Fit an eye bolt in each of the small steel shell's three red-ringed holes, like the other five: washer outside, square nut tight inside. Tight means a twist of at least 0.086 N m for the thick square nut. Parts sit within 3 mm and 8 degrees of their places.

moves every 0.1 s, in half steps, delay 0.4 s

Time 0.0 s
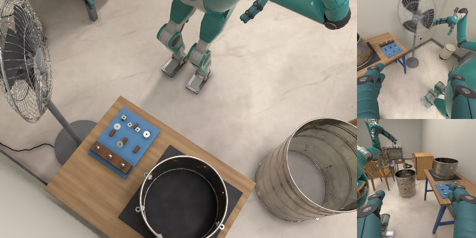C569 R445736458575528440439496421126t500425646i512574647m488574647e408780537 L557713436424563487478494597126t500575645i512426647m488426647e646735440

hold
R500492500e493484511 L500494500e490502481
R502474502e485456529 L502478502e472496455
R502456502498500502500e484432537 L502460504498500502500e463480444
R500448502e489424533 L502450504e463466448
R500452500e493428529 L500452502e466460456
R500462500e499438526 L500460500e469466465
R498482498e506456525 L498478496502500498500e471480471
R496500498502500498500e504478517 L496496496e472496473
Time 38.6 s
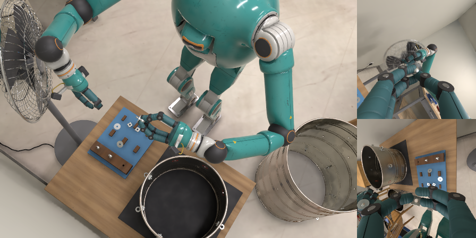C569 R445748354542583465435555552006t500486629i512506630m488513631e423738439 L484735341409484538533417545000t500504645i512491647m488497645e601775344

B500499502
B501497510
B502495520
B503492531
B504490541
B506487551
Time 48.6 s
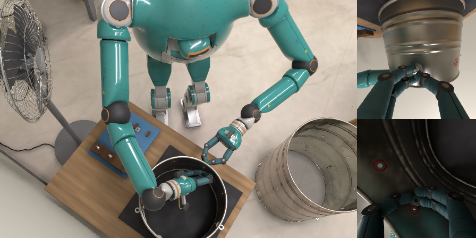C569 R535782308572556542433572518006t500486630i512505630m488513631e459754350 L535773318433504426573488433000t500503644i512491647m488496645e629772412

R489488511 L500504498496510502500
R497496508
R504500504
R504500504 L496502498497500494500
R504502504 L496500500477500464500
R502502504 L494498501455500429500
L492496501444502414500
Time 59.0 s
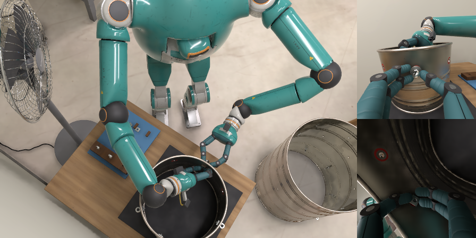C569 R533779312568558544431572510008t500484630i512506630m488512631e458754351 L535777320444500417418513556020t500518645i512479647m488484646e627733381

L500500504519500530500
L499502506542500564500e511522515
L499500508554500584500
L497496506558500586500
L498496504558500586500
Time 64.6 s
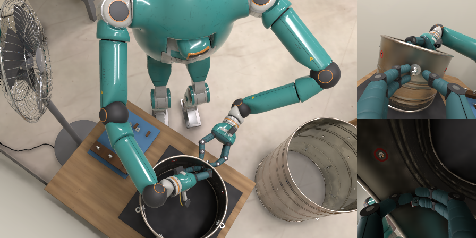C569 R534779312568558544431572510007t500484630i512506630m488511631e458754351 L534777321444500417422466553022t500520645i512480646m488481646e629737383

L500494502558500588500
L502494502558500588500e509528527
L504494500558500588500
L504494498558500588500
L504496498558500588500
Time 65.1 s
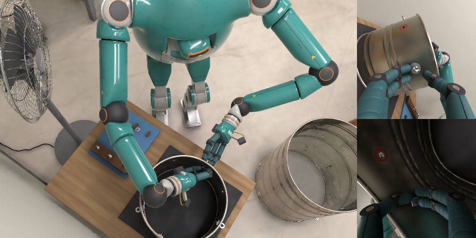C569 R534779312568559544431572510007t500484630i512506630m488511630e458754351 L533776321444500417480403514022t500520645i512480646m488481646e632745390

L504498498558500588500t500498500i500502500m500502500e501538532
L504500498558500588500t500495500i500504500m500504500
L506500499556500584500i500504500
L504500498539500558500t500495500i500504500m500504500
Lt500495500i500504500m500504500
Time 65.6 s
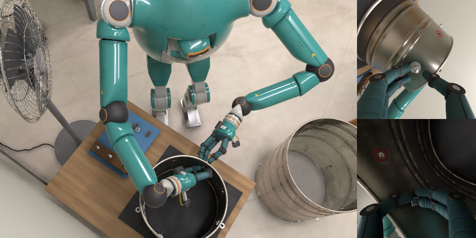C569 R534779312568559544431572510007t500484630i512506630m488511630e458754351 L534774321444500417555426462022t500520645i512480646m488481646e634754398

L500498500502500504500i500504500m500504500
L500498502498500498500t500495500i500504500m500504500
L498500502481500470500t500495500i500504500m500504500
L496500500456500435500i500504500m500504500
L496498500444500418500t500501500i500504500m500504500e504454458
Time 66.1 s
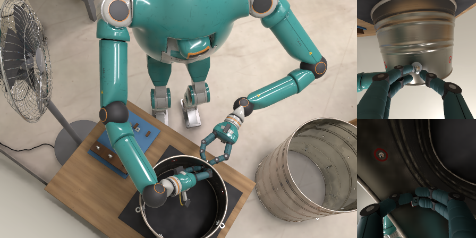C569 R534779312568559544431572510008t500484630i512506630m488511630e458754351 L535774320443500418582487444010t500513645i512486646m488486646e633763405

L496500500442500414500i500500499m500504500
L496500500442500412500i500500499m500504501
L496500500442500412500t500491497i500506498m500504498
Rm500499500 L496502500442500412500t500481491i500515494m500511494
L498504502442500414500t500474485i500523490m500517490e491462467
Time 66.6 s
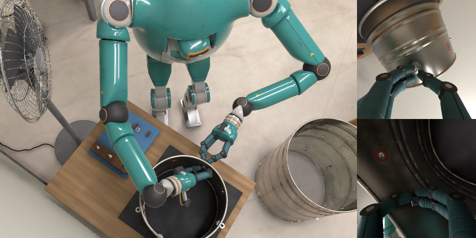C569 R534779312568559544431572510008t500484630i512506630m488511630e458754351 L534774321443499418568443454002t500510646i512489647m488491646e634757400

Rt500499502 L498504502442500414500i500523489
L498502502440500412500t500485492i500520491m500511495
L498502502442500412500t500486492i500517492m500510495
Rt500500501 L498504502442500414500t500484490i500519491m500512494e485466472
L500504500442502412500t500486492i500517492m500510495
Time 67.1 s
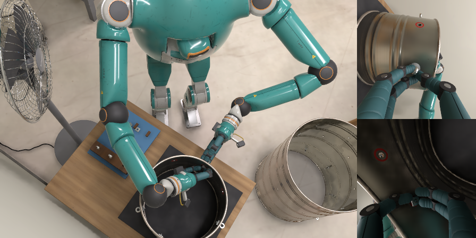C569 R534779312568559544431572510008t500484630i512506630m488511630e458754350 L533775321444500417499400501000t500503643i512490646m488498644e632746391

L502504500442502412500t500488493i500515493m500508496
Rt500499500 L502504498442500412500
L504504498444500414500t500494497i500511496m500504498e482470476
L504502498461500442500t500493497
Rm500498498 L502500498484500476500t500494497i500510496m500504498
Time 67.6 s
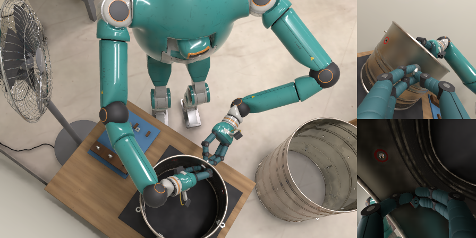C569 R534780312568559544431572510008t500484631i512506630m488513631e458754351 L533777321443500418427454550000t500502642i512491646m488498644e628736382

Rm500497498 L500500500
Rt500499500
Rt500498500i500502500m500498498
Rt500496500i500503500m500500498
Rt500495500
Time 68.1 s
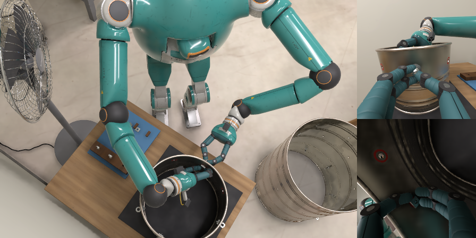C569 R534780312568559544431572510008t500484631i512506630m488513631e458754351 L534777320443500418418513556000t500503643i512491647m488497644e626732379

Rm500501498
Rt500495501
Rm500501500
Rm500501502
R506496505t500497502
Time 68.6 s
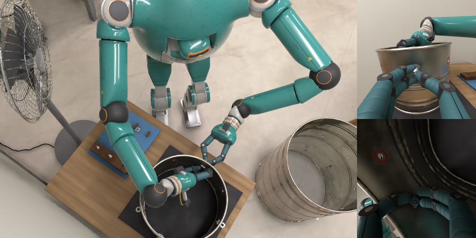C569 R534780312568559544431572510012t500482630i512508630m488513630e458754351 L534777320443500418418513556000t500503643i512491647m488497644e626732379

R507496507
R509496509
R509496509500500500500 Lt500490495i500512495m500506497
Rt500507501i500496501m500495500 Lt500488493i500514493m500508496
Rt500507500 Lt500485492i500516493m500510495
Rt500507500i500496501m500500499 Lt500483490i500518491m500512494
Rt500502498i500499499m500497498 Lt500481488i500520490m500514493
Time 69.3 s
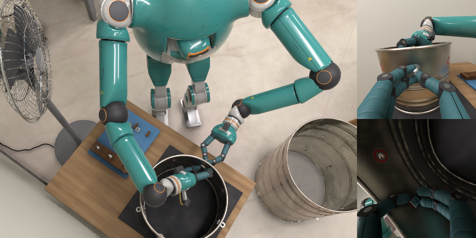C569 R534780312568559544431572511014t500481630i512509630m488514631e457755351 L534777321443500418418513556000t500503643i512491646m488497644e626732379

R507500507498498500500t500507495i500496496m500492495 Lt500480487i500521489m500514492
R505500507t500512492i500491494m500487493
Rt500514491i500490493m500485492
Lm500513493
Rt500514491i500494497m500482491
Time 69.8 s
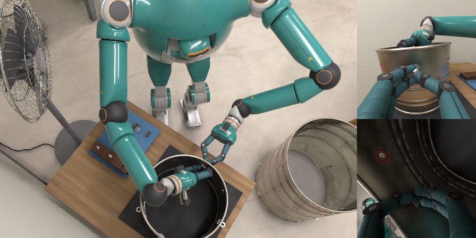C569 R534779312568558544431572511005t500487629i512505630m488515631e457755351 L534777321443500418418513556000t500502643i512491646m488499644e626732379

hold
hold
hold
R502498502t500509495i500497498m500489495
R498498498t500502499i500500499m500498499
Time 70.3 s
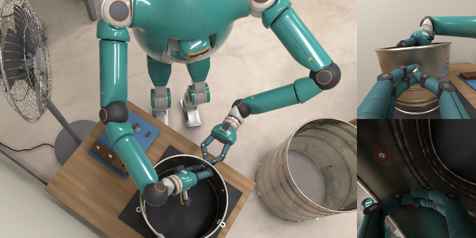C569 R534779312568559544431572510000t500489628i512498626m488515631e457755351 L534777321443500418418513556000t500502643i512491646m488499644e626732379

R498498498508500499500t500499500i500501500m500501500
R500498500514498499500t500497500i500503500m500503500 Lt500482489i500520490m500511494
R502498500516496500500t500495500i500504500m500505500 Lt500488493i500515493m500507496
R502500500518496498500t500493500i500511501m500506500 Lt500492496i500511495m500504498
R502502502518498498500t500495500i500514502m500504499 Lt500493497i500510496m500503499
R502500502516498500500t500498500i500512503m500499499
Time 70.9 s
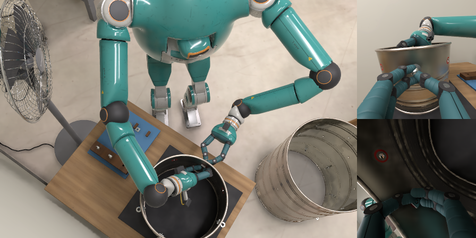C569 R534780312568558546431572512000t500489629i512499627m488514631e458754351 L534777321443500418418513556000t500502643i512491646m488499644e626732379

R502498500516498500500m500496499 Lt500492496i500511495m500505498
R502500502516496500500i500504502 Lt500489494i500514494m500507496
R500502502510498499500m500498500 Lt500490495i500513495m500507497
Lt500492496i500511495m500505498
R500500500m500499500 Lt500493496m500504498
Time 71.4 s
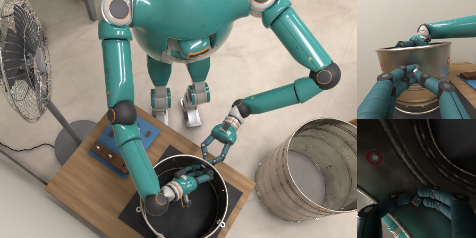C569 R534779313567549556432570521016t500482629i512512629m488520631e466749349 L534777321443500418418513556000t500503643i512491647m488498644e626732379

Rm500499500 Lt500490495i500512494m500506497
Lt500488493i500515493m500508496
Lt500485492i500517492m500510495
Lt500483490i500519491m500512494
Lt500481488i500520490m500513493
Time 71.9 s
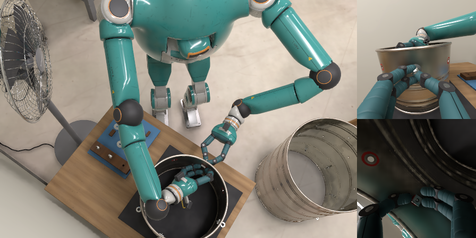C569 R534779313566544561432568525016t500483629i512515631m488517631e470744347 L534777321444500417418513556000t500503643i512491647m488498644e626732379

Rm500498500 Lt500480487i500521489m500514492
Li500522489
hold
hold
hold
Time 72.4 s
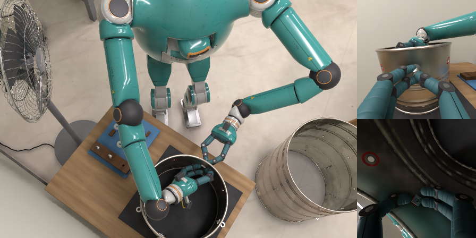C569 R534779313566544561432568525016t500483629i512515631m488517631e470744347 L534777321443500418418513556000t500502643i512491646m488499644e626732379

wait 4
R502500502t500504501i500496500m500499500
R502500504t500505501i500495500
Ri500495500
Rt500499500i500499500
Rt500504496i500497498m500495498
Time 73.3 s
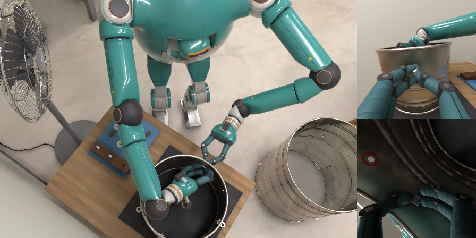C569 R534779313566544561432568525016t500483629i512515631m488516631e470744347 L534777321443500418418513556000t500502643i512491646m488500644e626732379

Rt500510492i500493495m500490495
Rt500515490i500489493m500486493 Lt500485491i500517492m500510495
Rt500514491 Lt500495498i500506498m500504499
Ri500494498m500485493 Lt500501500i500499500m500499500
Rt500513492i500498500 Lt500502500i500498500m500498500
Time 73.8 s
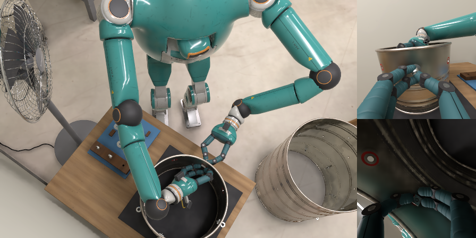C569 R534779313566544560432568525010t500487629i512510630m488516630e470745348 L534777321443500418418513556000t500502643i512491646m488500644e626732379

Rt500511494i500500502m500485494 Lt500503500i500496500m500497499
Rt500509494i500502501m500486494 Lt500504500i500495500m500496500
Rt500508495i500502502m500488495 Lt500513501i500487500m500487501
Rt500506496i500503502m500489495 Lt500513502i500486500m500486502
Rt500505497i500503502m500490496 Lt500511502i500486501m500488502
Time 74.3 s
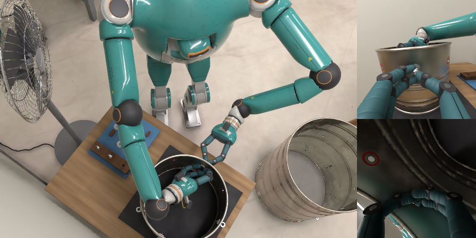C569 R534779313566544560432568525003t500489629i512501625m488517631e470745348 L534777321443500418418513556000t500505643i512490646m488497644e626732379

Rt500504497i500503501 Li500492501
Rt500503498i500503501m500491496 Lt500503501i500502501m500496501
Li500505500
L500500502503500506500
Rt500505497i500499500m500491496 L502498502523500536500t500501500i500503500
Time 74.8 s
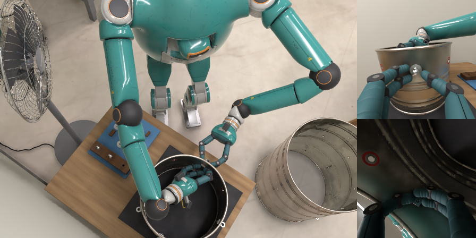C569 R534779313566544561432568525005t500489629i512504627m488517631e470745348 L534777320443500418418513556022t500519645i512475646m488483646e626732379

L502498502546500569500
Rt500507496m500490496 L500498504558500584500e516526522
L498498504558500586500
Ri500499500m500490497 L498496504558500588500
Rm500491497 L500496504558500588500e514530525
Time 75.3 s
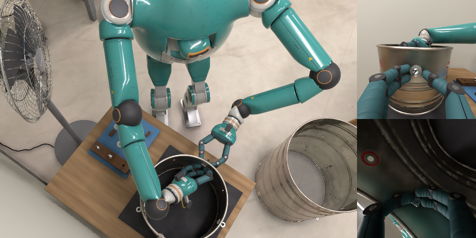C569 R534779313566544561432568525006t500488629i512506628m488516630e470745348 L534777320444499417418491556022t500520646i512480647m488481646e627733380

L500494504558500588500
Rt500506496 L500494504558500588500
Rt500505497i500501500 L502496504558500588500e511530527
Rm500492497 L504496502558500588500
L502496500558500588500
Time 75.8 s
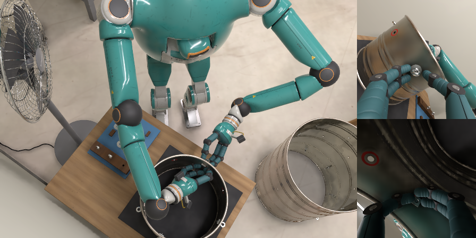C569 R534779313566544561432568525005t500488630i512504628m488516630e469745348 L534776321444500417460412527023t500521645i512480647m488481646e631741387

Ri500501501 L504496500558500586500
L504496500558500588500e505536531
L504498498558500588500t500496500i500505500m500504500
L502500498558500588500t500495500
L504498498552500581500t500495500i500506500m500505500
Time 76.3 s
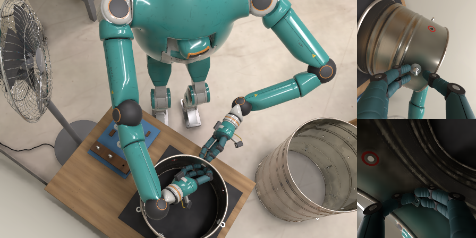C569 R534779313566544561432568525005t500488630i512505628m488515630e470745348 L534774321443500418545416469023t500521645i512480647m488481646e634752396

L504500500533500549500t500495500i500506500m500505500
L502500500512500517500t500495500i500506500m500505500
Lt500495500i500506500m500505500
L500500500495500493500t500495500i500506500m500505500
L498500500475500463500t500495500i500506500m500505500e502476478
